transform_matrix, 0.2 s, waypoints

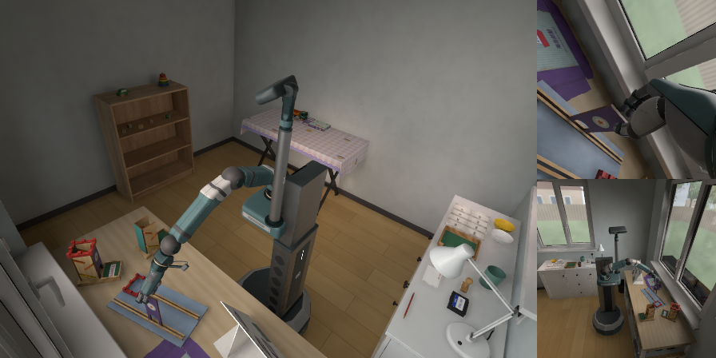R 101 744 209, 24 7 -97, -26 97 0, 24, tips 15 27 125, 21 67 125, 4 67 126. Base. Camera -636 1031 1284, 49 -66 -56, -77 -64 8
matrix: -0.937 -0.256 0.238 0.101 -0.247 0.967 0.068 0.744 -0.247 0.005 -0.969 0.209; gripper: 0.024; thumb: 0.015 0.027 0.125; index: 0.021 0.067 0.125; middle: 0.004 0.067 0.126
base: 0.000 0.000 0.000

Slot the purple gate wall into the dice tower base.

matrix: -0.937 -0.255 0.238 0.101 -0.246 0.967 0.068 0.745 -0.248 0.006 -0.969 0.196; gripper: 0.025; index: 0.021 0.066 0.125
